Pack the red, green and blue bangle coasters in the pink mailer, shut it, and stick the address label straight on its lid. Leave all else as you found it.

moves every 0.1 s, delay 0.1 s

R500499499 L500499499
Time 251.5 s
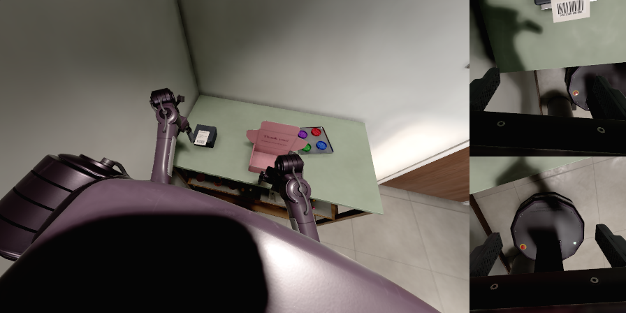C561 R540659307500600500591500459110e552621219 L436649367500600500591500458110e440619281 E524560

B501497504
B504489515
R502500498 B507478530
L504498498 B511468544
R504500498 B515461555
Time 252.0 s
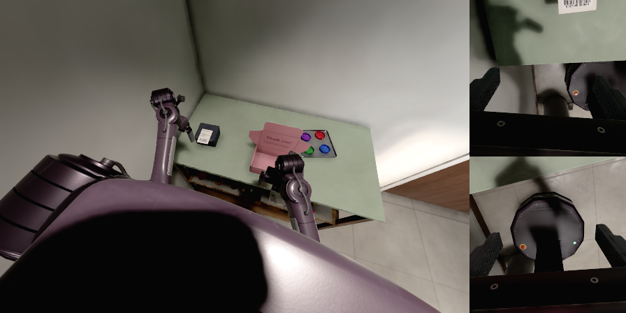C561 R541659307500600500591500458110e552621217 L437649367500600500591500458110e442619282 E524560

B517455564
B519451569
B519450571
B519452569
B517455565
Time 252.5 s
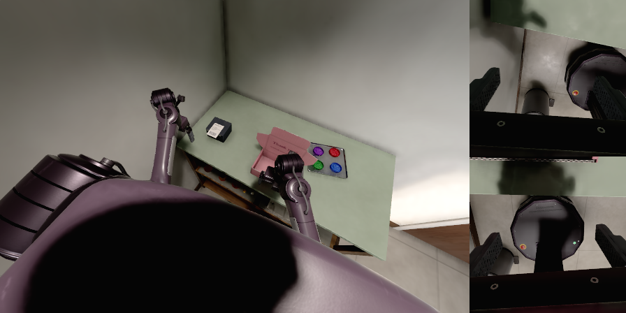C561 R540659307500600500591500459110e549621218 L436649368500600500591500458110e439619284 E524560

B515460557
B512468545
B508477532
L498500499 B504488518
hold
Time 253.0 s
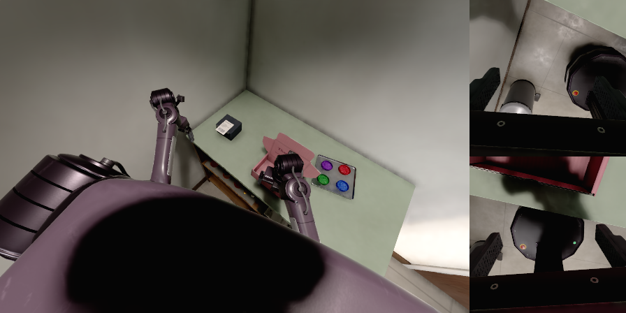C561 R539659307500600500591500459110e550621219 L435648368500600500591500458110e439619282 E524560

hold
hold
hold
hold
hold
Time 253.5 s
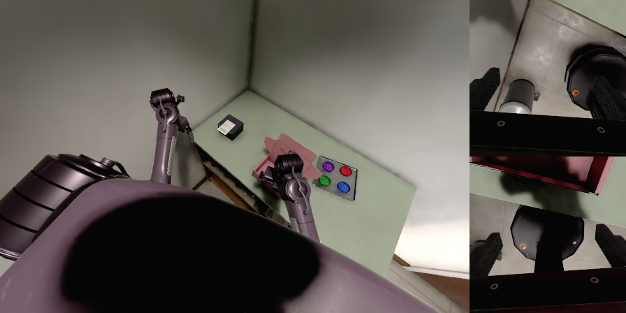C561 R540659307500600500591500459110e553621219 L436649367500600500591500458110e441619281 E524560

hold
hold
hold
hold
E493498
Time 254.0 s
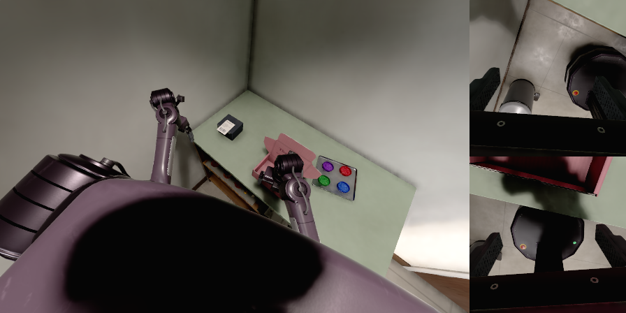C561 R540659307500600500591500459110e553621219 L436649367500600500591500458110e441619281 E524560

E471491
E441482
E416474
E410472
E426477
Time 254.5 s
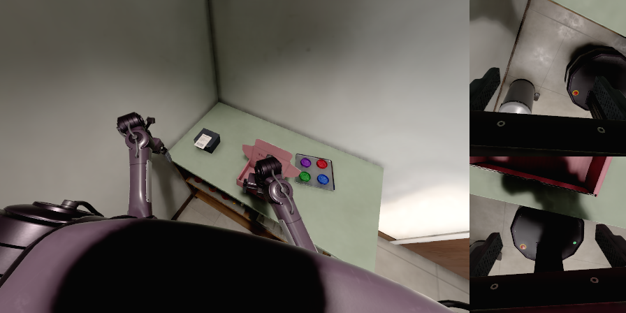C556 R521660314500600500599500483110e555622232 L405650346500600500599500483110e431620264 E510556

hold
hold
hold
hold
hold
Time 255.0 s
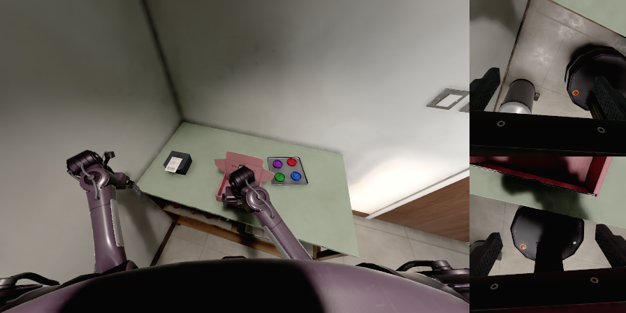C552 R504661315500600500600500503110e555623242 L385651323500600500600500503110e427621248 E498552

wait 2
R506497502504499499460 L505499502500503505460
R512493506509498497500 L510499505501506511460
R523488513516496495500 L516498510505511519460
R532482519523494494500 L520496516509516524500
R538477523527492495500 L522494520514520525500
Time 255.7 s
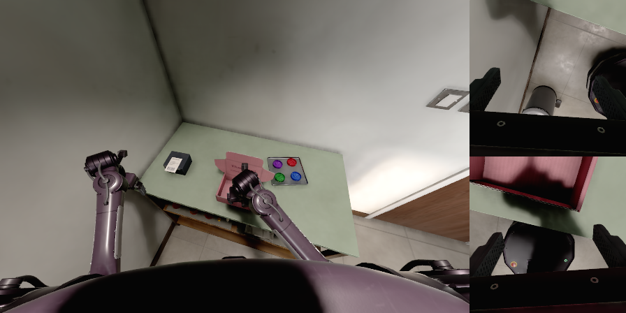C552 R512657320506598518599493507097e566623244 L390651327479598506597522491102e424621241 E498552

R541475525527491495500 L522492522518524523460
R543474526525489495500 L523491524519527519460
R544474528522487495500 L523490525518530516464e473483480
R544476529517485496500 L524488526516532513500e492492480
R542480529513485496500e525479474 L524487526514534510500e509501480
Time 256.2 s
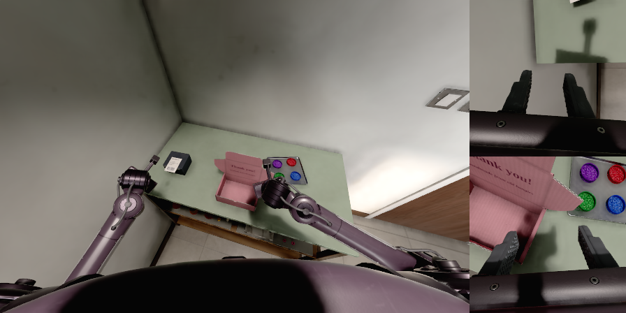C552 R534643335505579562595477521070e604604252 L401646340459576551569562463030e404612226 E498552

R535486525506487497500e504498475 L521488522510531506500e517506485
R529491522501490498500e488513483 L517490517505526503500
R527496520498492499500e484515494 L515491516502524502500
R526499522494492500500e488510516 L514492516499524500500e496502517
R525501522489493500500e493503536 L514493514496524499500e477493529
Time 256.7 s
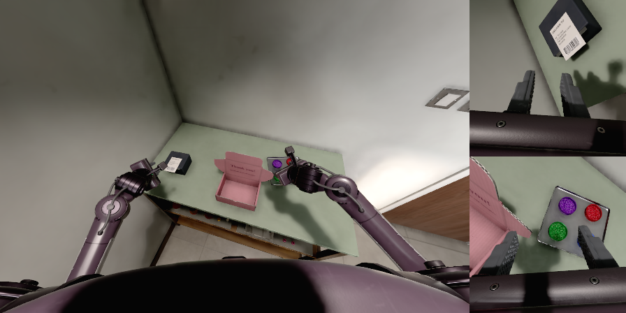C552 R551638349493575566588473540070e606603242 L412641352488566574538572442030e410614221 E498552

R525503521487493500500 L513493513494524499500e469488537
R524505521484494502500 L513491513490524497500e465480551
R523507519481496503500 L512489511484524495500e464471565
R519506517481497503500e501475553 L508488509482521495500e474468569
R512504510487498502500e508473536 L504488506483515495500e484470560
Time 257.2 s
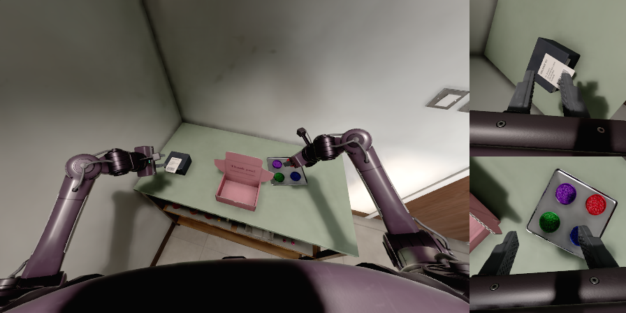C552 R564641361484590541583491554070e602602264 L420637358523578558510557419030e395605244 E498552

R509500503493500501500e507481518 L503488504484509494500e489470549
R505500499496500501500e504487512 L504487502485507494500e487462543
R504499500496500501500e503488512 L504487501486507494500e484453540
R503500500e501491510 L502488502486505493500e488450536
L502489504486502492500e495453533
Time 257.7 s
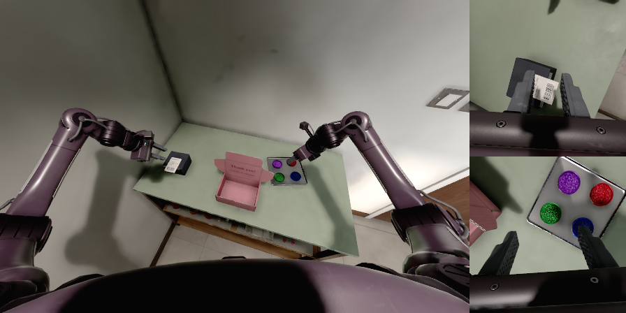C552 R568641363481594529583500556070e606591276 L422631361540587528499531405030e386586269 E498552

L503488504486501492500e502456532
R500499499 L504487503486501492500e509457533
L504485502488500492500e512461532
L503486502489499492500e517466528
L502489501492498494500e515476521
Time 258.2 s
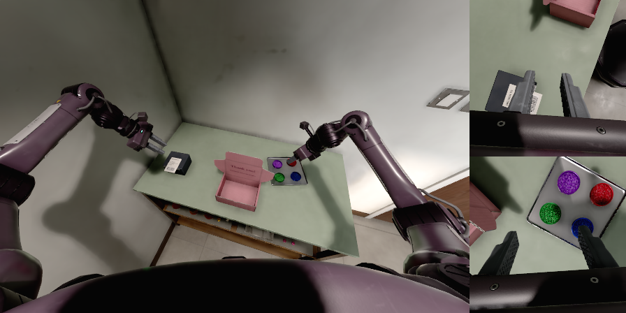C553 R568642363481594529583500556070e606590276 L424625363554584506502505400030e386562284 E498552

L501494500497499497500
hold
L500500497
hold
hold
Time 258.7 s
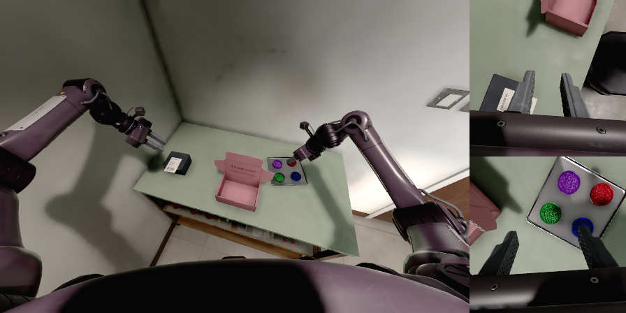C553 R568642363481594529583500556070e606590276 L424623364558582502503500400030e389556288 E498552

hold
R501499498 L503499497
L503499496
hold
hold
hold
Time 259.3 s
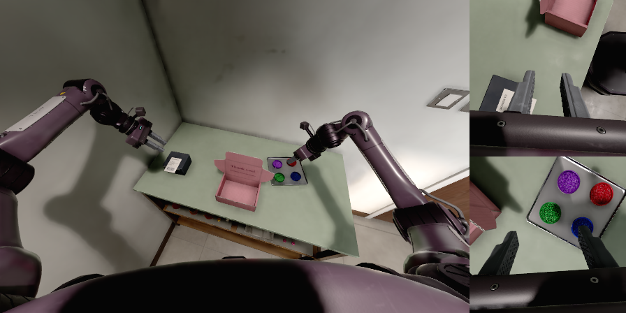C553 R568642363481594529583500556070e607590275 L424623363557582502503500400030e388556288 E498552

hold
R500502499 L501501498
R500506498e498507503 L500506498e505506505
R500513498e499514504 L500513498e505513505
R500519499e498519504 L501519498e504519505
R500523499e498521502 L501523499e505521505
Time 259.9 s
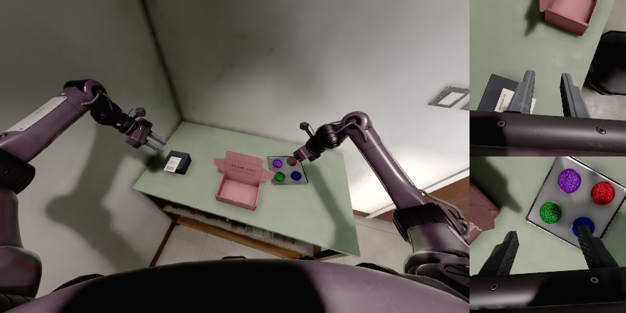C553 R568642363481594528583500556070e607590276 L424623363557582502503500400030e388556288 E498552

R500524499e498522502 L501524498e505522505
R501521499e498521503 L500521498e504521504
R500519498e498521503 L500519498e504520504
R500519498e498520503 L500519498e504520504
R500519498e498520503 L501519498e504520505
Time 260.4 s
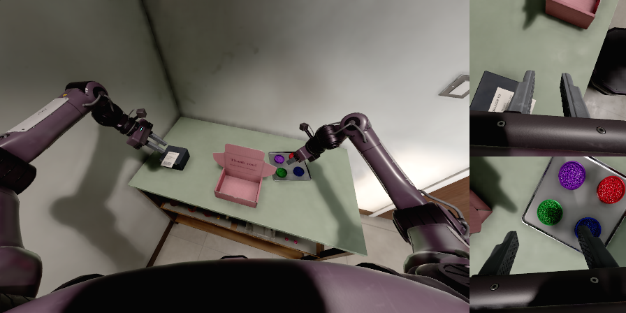C553 R568643363481594529583500556070e607590275 L424624363557582502503500400030e389556288 E498552

R500519499e498520503 L501519498e505520505
R500518499e498519504 L501518498e504519505
R500519499e498520503 L500519498e504519504
R501518499e498520503 L500518498e504519504
R500518498e498520503 L501518498e504519504
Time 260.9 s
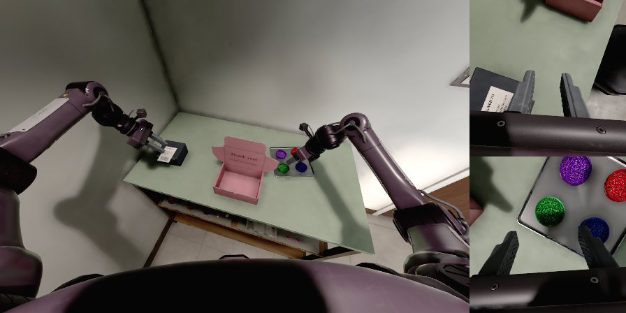C553 R568643363481594529583500556070e607590275 L424625363557582502503500400030e389556288 E498552

R500518498e498520503 L501518498e504519504
R500519499e498520503 L500519498e504520504
R500516499e498519504 L500516498e504519504
R500511499e499516505 L501510498e504515504
Re499508504 L501504498
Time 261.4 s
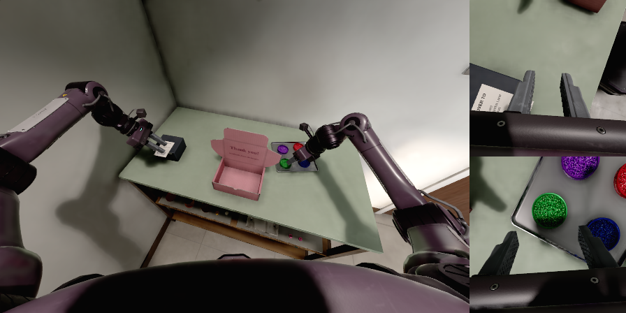C553 R568643363481594528583500556070e606590275 L424624363557582502503500400030e389556288 E498552

hold
hold
hold
hold
R499506502e498498505
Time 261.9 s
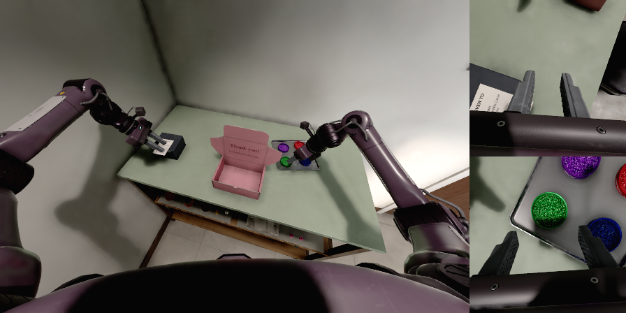C553 R568641363481594529583500556070e607590276 L424623363557582502503500400030e388556288 E498552

R497513506e499496507
R494521510e497495510
R493528513500500500500e491499513
R493526512 L500499499
R495521509
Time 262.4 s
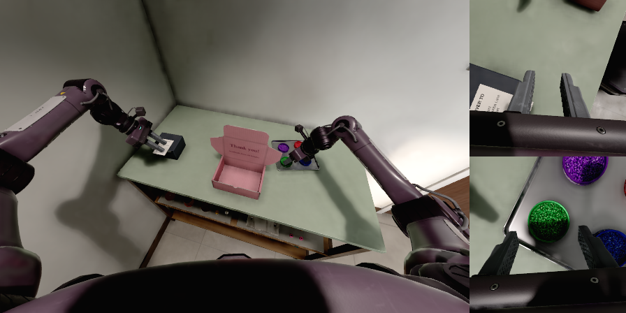C553 R566651368481594528583500556070e606588279 L424623363557582502503500400030e388556288 E498552

R497516505
R498512502
R499506500
hold
hold
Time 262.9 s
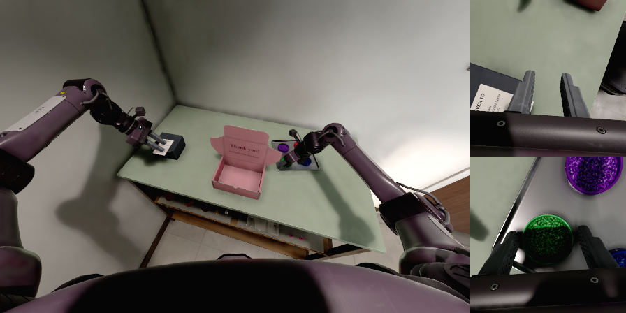C553 R564659371481594528583500556070e602591281 L424623363557582502503500400030e388556288 E498552

R500500499500500500485
hold
hold
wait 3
R500499498
R501495497
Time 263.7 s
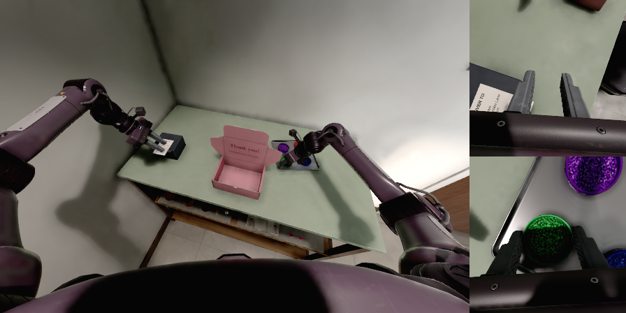C553 R564659371481594528583500556058e602591281 L424623364557582502503500400030e389556288 E498552

R502489497
R503480495
R504475494
R503478494
R502485496e504492503
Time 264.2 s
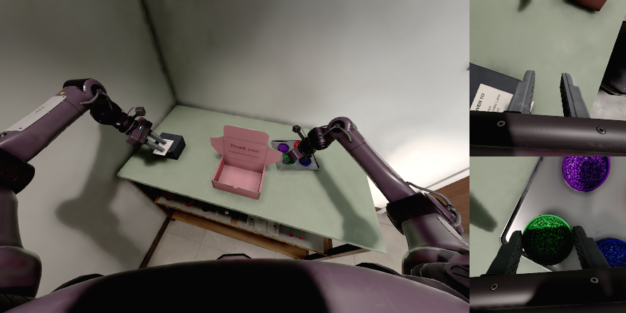C553 R565650369481594528583500556058e605589280 L424623363557582502503500400030e388556288 E498552

R501492498e502493504
hold
hold
hold
R500493499e501495504
R501485498e505487505
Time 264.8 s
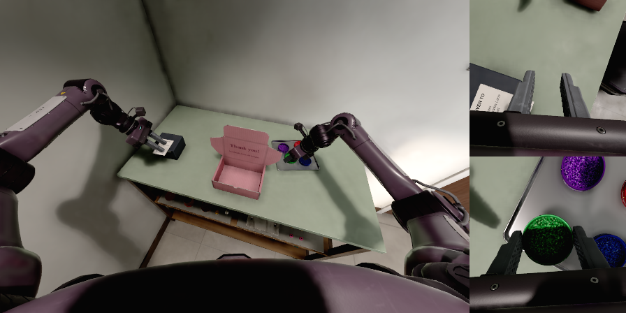C553 R566648368481594528583500556058e606586280 L424623363557582502503500400030e388556288 E498552

R504473495500502500500e510480504
R506465489500504500500e515475500
R502469474500506500500e521473490
R495477459500508500500e524472482
R489484452500508501500e522472479
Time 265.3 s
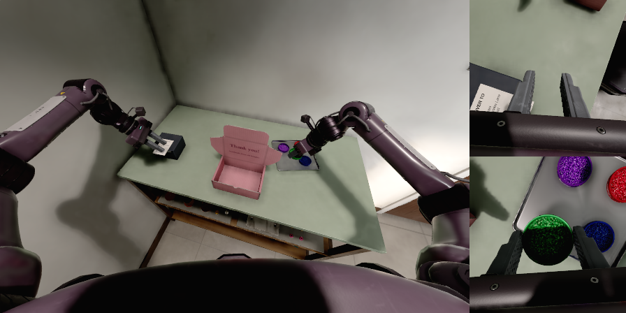C553 R567634363483594530586500551058e614575278 L424623363557582502503500400030e388556288 E498552

R484488451499508501500e516477483
R476492455499508501500
R467495464500509500500e498497507
R458499477500510500500e486500527
R452502489499510500500e475501543
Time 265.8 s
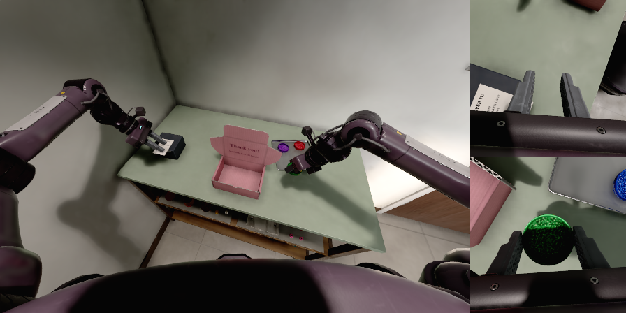C552 R556628339487594532593500536058e622565271 L424622364557582502503500400030e388556289 E498552

R449506500499509500500e468499550
R449508508500508500500e461495551
R451508512500508500500e457490548
R452507512500508500500e453484544
R452508512501508500500e449487538
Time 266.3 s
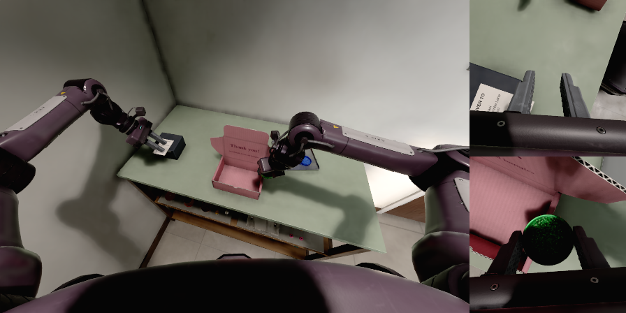C553 R529632340493594533598500520058e604562296 L424623364557582502503500400030e389556288 E498552

R454510513501507500500e450498529
R461519512500506501500e457508519
R472528511500504501500
R487535508
R498538505
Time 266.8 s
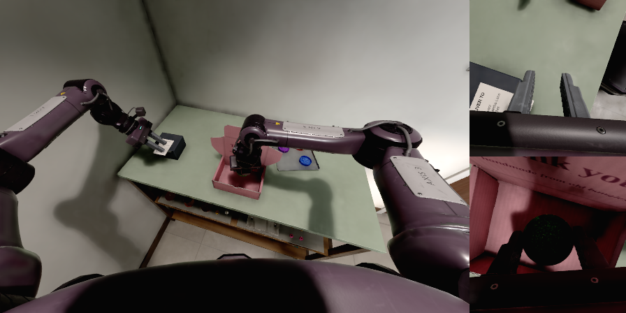C553 R507642347498594533600500508058e580562310 L425623363558582502503500400030e389556288 E498552

R503532502
R503524501500501501512
R502517500500501500500
R501511499
R501505499
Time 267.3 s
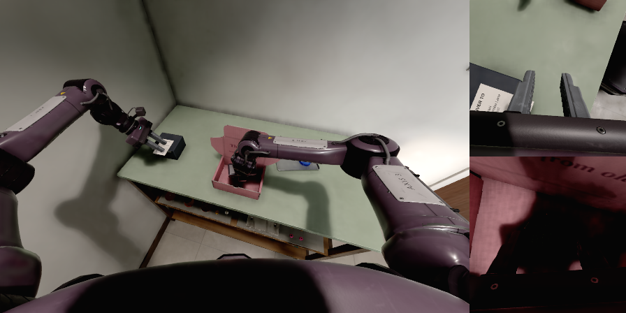C553 R506658349498594533600500507058e577570309 L424623363557582502503500400030e389556288 E498552

hold
hold
R501499499
hold
hold
R500493498
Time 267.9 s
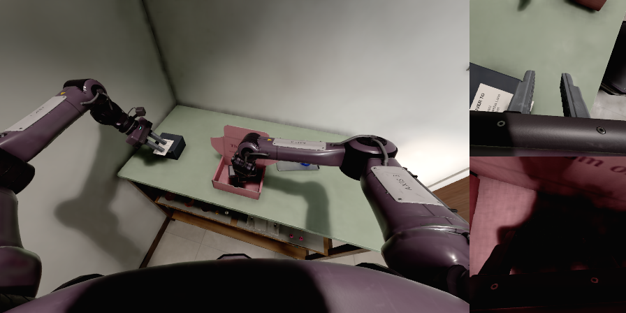C553 R506659350498594534600500507070e577571309 L425623363558582502503500400030e389556288 E498552

R500485497e500491503
R500473496
R501463495
R501458494e504481504
R505459494e504470505
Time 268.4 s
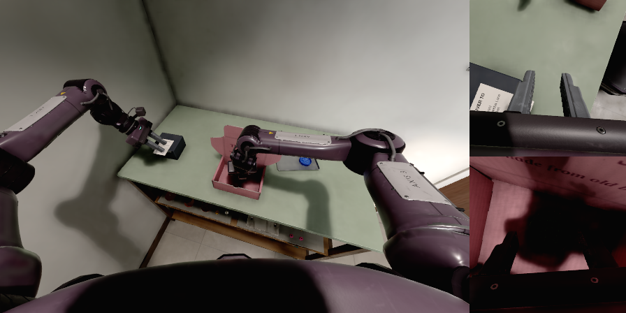C553 R505648348498594534600500507070e578566310 L425623363558582502503500400030e389556288 E498552

R521468492500501500500e516463500
R538479490500502500500e532471491
R549489489500503500500
R552495488500503500500
R552497489500502500500
